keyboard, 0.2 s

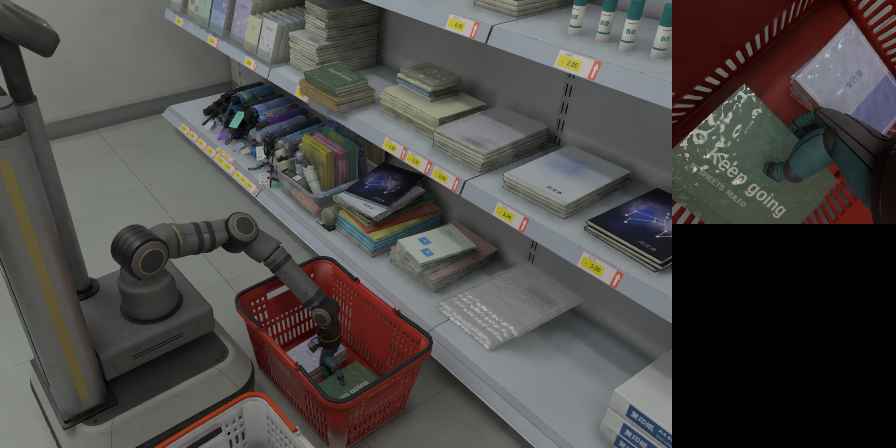R 5 1310 1158, 46 67 -59, -41 75 53, 32, tips 13 17 104, 18 61 105, 3 63 105. Base. Camera 1378, 0 56 83, 100 0 0

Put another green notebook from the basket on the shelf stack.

> a1 r6 w2 k2 l2 x7 thumb 0 1 0 index 0 -4 0 middle 0 -3 0
